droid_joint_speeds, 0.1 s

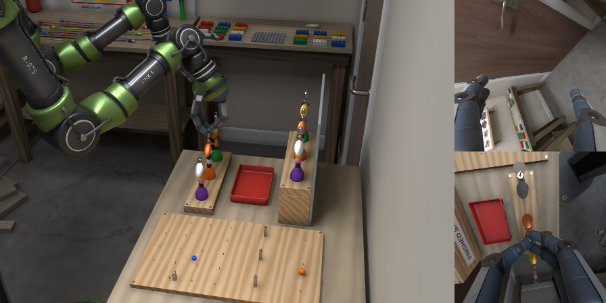R joints -23 13 100 -31 -92 -128, 540 -81 161, -5 4 -100, -80 60 7, 0, tips 0 -5 145, 12 6 147, -12 4 146. L joints 0 9 109 0 -102 0, 640 222 227, 83 0 -56, -56 0 -83, 126, tips 0 75 145, 12 -74 147, -12 -74 147. Torso joints 779. Base. Camera 126 -1176 826, 33 78 -53, 92 -40 -1

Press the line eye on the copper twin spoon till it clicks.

[0.00, 0.02, 0.07, 0.00, -0.08, -0.04, 1.00, 0.000, 0.000, 0.000, 0.000, 0.000, 0.000, 0.000, 0.000, 0.000, 0.00, -0.01, 0.01, 0.00, 0.00, 0.00, 0.00, 0.000, 0.000, 0.000, 0.000, 0.000, 0.000, 0.000, 0.000, 0.000, 0.000, 0.000, 0.000, 0.00]
